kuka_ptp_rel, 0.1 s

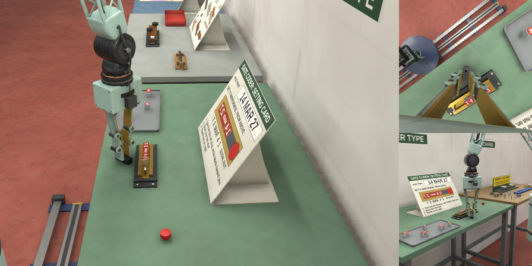R joints 42 34 131 0 15 91, 452 -377 38, 0 0 -100, 73 -68 0, 19. Torso joints 158. Camera -664 -506 758, 86 -8 -51, -8 -100 2

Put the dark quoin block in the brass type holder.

PTP_REL {A1 -0.01, A2 -0.47, A3 -0.01, A4 -0.03, A5 0.46, A6 0.03}
GRIP(13.1)
